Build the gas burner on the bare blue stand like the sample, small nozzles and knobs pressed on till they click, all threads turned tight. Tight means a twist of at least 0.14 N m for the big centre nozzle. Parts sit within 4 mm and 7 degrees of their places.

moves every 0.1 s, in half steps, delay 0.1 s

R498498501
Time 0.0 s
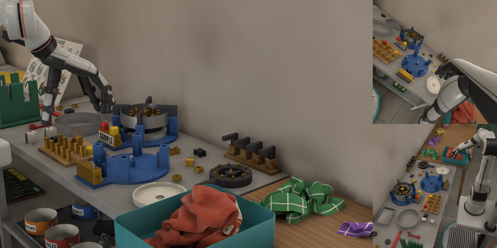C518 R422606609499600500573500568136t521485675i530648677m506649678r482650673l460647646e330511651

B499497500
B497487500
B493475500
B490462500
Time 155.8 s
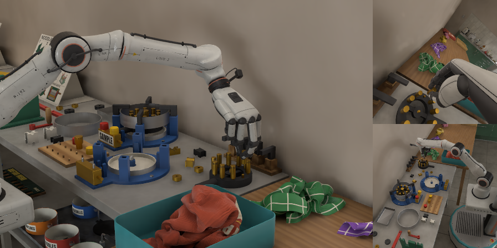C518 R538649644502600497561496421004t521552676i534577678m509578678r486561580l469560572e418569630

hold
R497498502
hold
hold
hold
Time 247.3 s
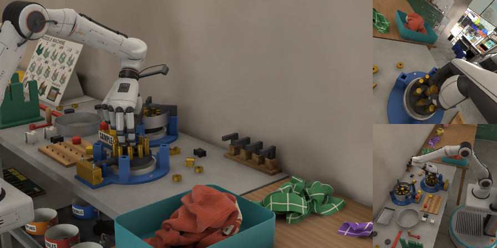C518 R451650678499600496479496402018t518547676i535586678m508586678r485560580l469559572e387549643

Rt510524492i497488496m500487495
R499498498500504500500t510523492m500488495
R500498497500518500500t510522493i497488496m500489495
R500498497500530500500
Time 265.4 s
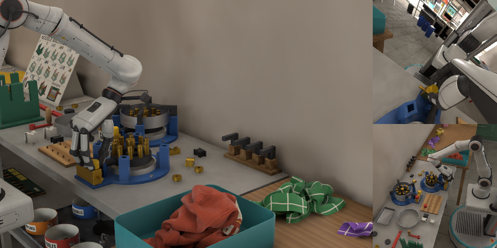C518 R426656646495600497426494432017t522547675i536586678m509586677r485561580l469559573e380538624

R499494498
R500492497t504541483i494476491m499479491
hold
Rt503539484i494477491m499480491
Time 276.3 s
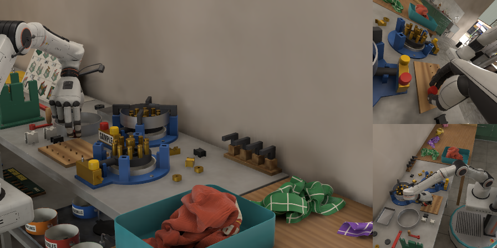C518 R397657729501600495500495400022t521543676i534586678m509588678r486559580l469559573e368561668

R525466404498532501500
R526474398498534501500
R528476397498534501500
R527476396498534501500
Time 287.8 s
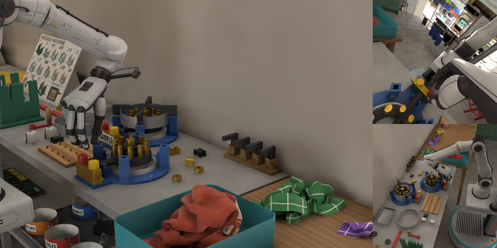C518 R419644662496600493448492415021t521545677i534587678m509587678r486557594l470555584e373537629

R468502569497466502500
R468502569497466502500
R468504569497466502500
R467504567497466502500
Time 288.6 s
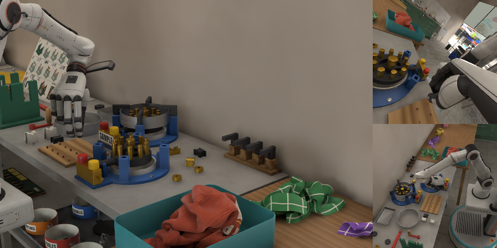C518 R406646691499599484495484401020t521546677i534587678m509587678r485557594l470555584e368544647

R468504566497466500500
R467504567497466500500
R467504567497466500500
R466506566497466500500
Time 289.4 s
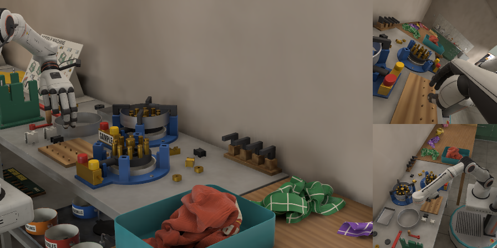C518 R391648723511597478546475415020t521546677i534587678m509587678r485557594l470555584e355558667

R466504566498466497500
R467504565499466496500
R469504563500464497500
R468504566500464497500
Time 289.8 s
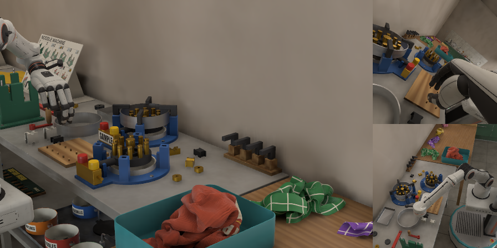C518 R384650737519596479566471431020t521546677i534587678m509587678r485557594l470555584e347565673

R467504567499466496500
R467504565499466496500
R467504565499464496500
R467502565501464494500
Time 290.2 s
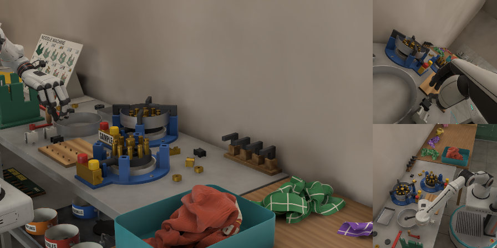C518 R377651752527595482581468451020t521546677i534587678m509587678r485557594l470555584e341572677

R467504565501464494500
R470504565501464494500
R470504565502466496500
R469504563502466496500
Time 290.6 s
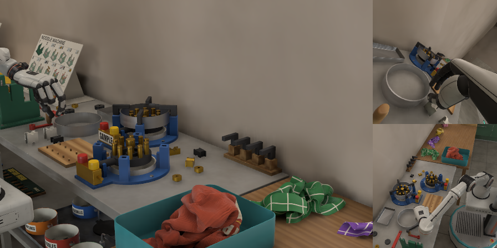C518 R370653767535593489590464474020t521546677i534587678m509587678r485557594l470555584e335578680

R470504562502466496500
R476510549502472496500
R486516532503482498500
R495518513504490499500
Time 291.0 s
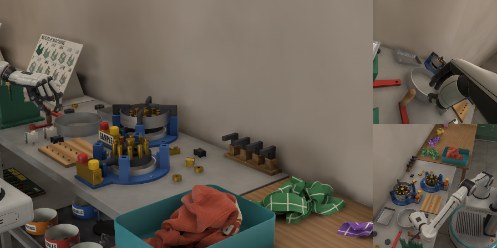C518 R364655780539592496592461494020t521546677i534587678m509587678r485557594l470555584e331583681

R501512504
hold
hold
hold
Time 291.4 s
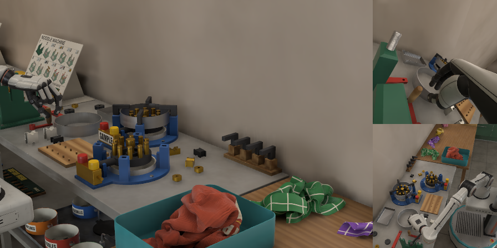C518 R363658781539592498592461496020t521546677i534587678m509587678r485557594l470555584e331582681

R502498496
hold
R500498497
hold
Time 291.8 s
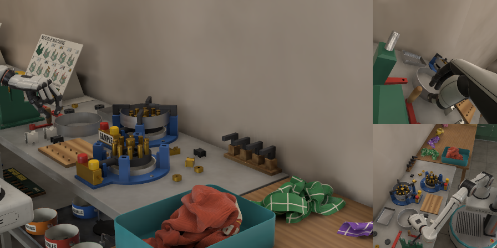C518 R364657781539592499592461496020t521546677i534587678m509587678r485557594l470555584e331582681

R502500496
R509516489
R516532484
R512538489
R504534495
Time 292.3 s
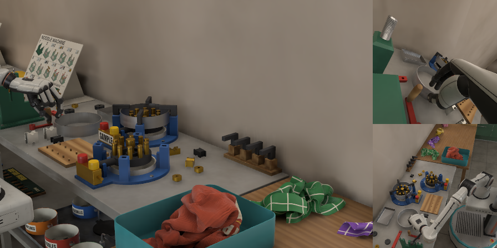C518 R366662779539592499592461496020t521546677i534587678m509587678r485557594l470555584e332581681

R500522497
hold
hold
Rt500503500i500496500m500497500
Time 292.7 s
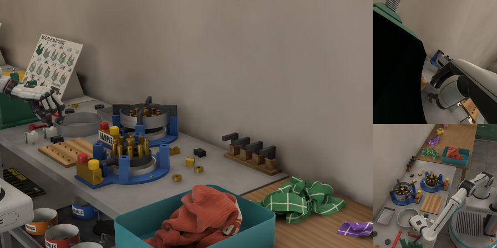C518 R366667779539592499592461496020t521546677i534587678m509587678r485557594l470555584e332583682

Rt500505500i500494500m500495500
Rt500505500i500494500m500495500
Rt500505500i500493500m500495500
Rt500505500i500494500m500495500
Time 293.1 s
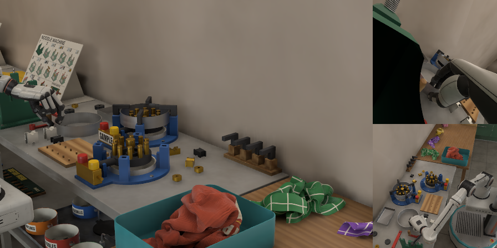C518 R366666779539592499592461496009t522551677i534581679m509582678r485557594l470555584e332583682

Rt500505500i500493500m500495500
Rt500505500i499498499m500494500
Rt500505498i499495498m500498499
Rt501515494i498491496m499494496r500501496l501501497
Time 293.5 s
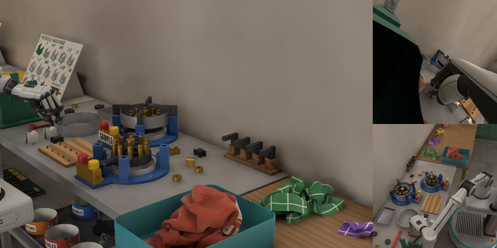C518 R366666779539592499592461496001t522554677i534576679m509577679r485557594l470555584e332583682

Rt502524490i497486495m499490494r501500496l501501496
Rt503527489i496486494m499489493r500500496
Rm499489494r500500496l501501496
Ri496486494r500500496
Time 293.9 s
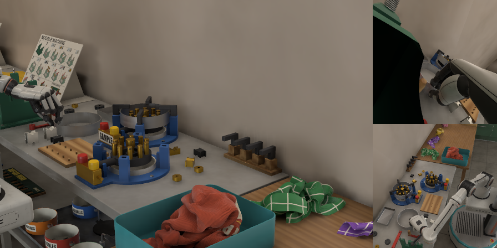C518 R366667779539592499592461496000t521556676i534575678m509576677r486557589l470556580e332583682

Rr500501496l501501497
R499494496r500501496l500501497
hold
Rm499488494r500501496l500501497
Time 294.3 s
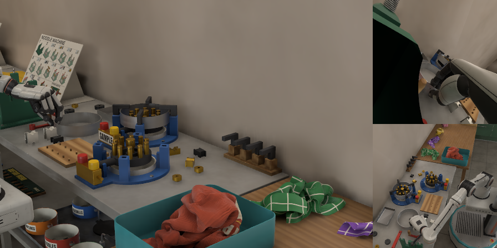C518 R366666779539592499592461496000t521557676i533575678m509576677r486558584l470558576e332582682

hold
Rr499501497l500501498
R500482497
R500456497r499502498
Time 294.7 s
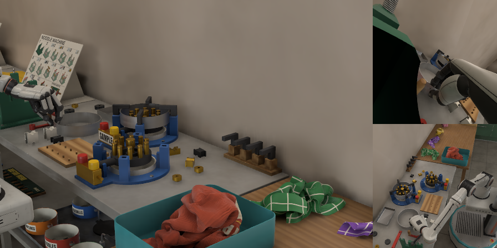C518 R366666779539592499592461496000t521557676i533575678m508576677r486559581l469559573e332582681

R500428497
R500412497
R500408497
R500408497
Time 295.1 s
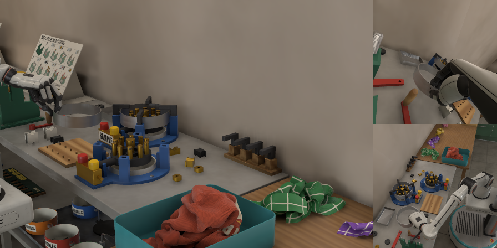C518 R366651779538592499592462496000t521557676i533575678m508577678r485560580l469559572e333575678

R499410496
R499408496
R506410491499502498500
R513416481499506498500
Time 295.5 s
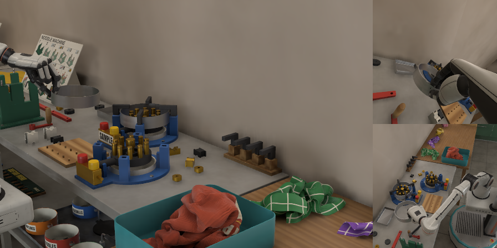C518 R366631779538592499592462496000t521557676i533575678m508577678r485560580l469559572e334570675

R531434461500512497500
R552468439500518497500
R567492421499524498500
R569500417499526498500
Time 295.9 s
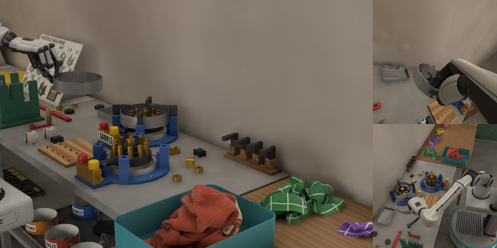C518 R374621769538592495591462487000t521557676i533575678m508577678r485560580l469559572e339561669

R567502418499526498500
R569500417499524498500
R571500416499526498500
R571500416497526500500
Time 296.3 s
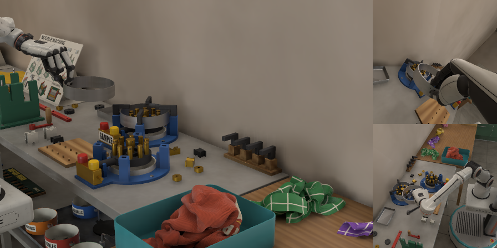C518 R389621752536592489588462470000t521557676i533575678m508577678r485560580l469559572e345553662

R569502417496526498500
R569500417498526497500
R571500416498526497500
R572500418497526500500
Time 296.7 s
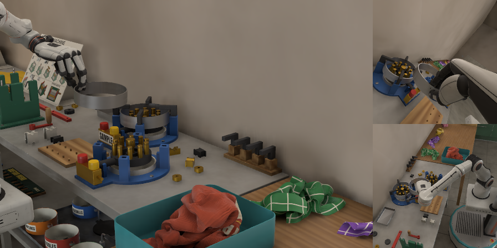C518 R404621734534592482580462454000t521557676i533575678m508577678r485560580l469559572e352547655

R571500416497526500500
R571500416499526498500
R569500417498526497500
R569500417496526498500
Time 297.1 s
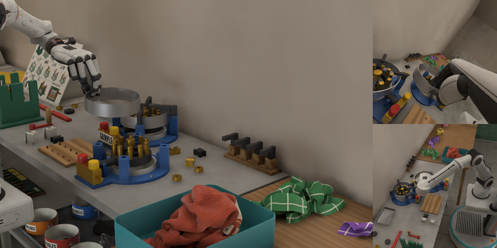C518 R419622717529593476571463440000t521557676i533575678m508577678r485560580l469559572e358544649

R571504416496526498500
R570512419499524498500
R554534435499520498500
R530564462496512498500
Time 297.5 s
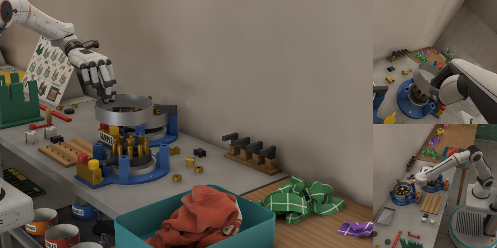C518 R433624700524593471559463429000t521557676i533575678m508577678r485560580l469559572e365542645

R511574485
R504558495
R500534497
R499514498502500499500
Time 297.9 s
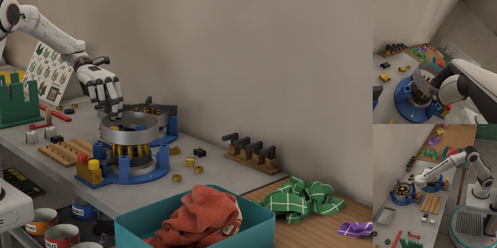C518 R436637696524592469556461427000t521557676i533575678m508577678r485560580l469559572e367546650

hold
Rt503525490i497486495m499487493r500501499
hold
hold
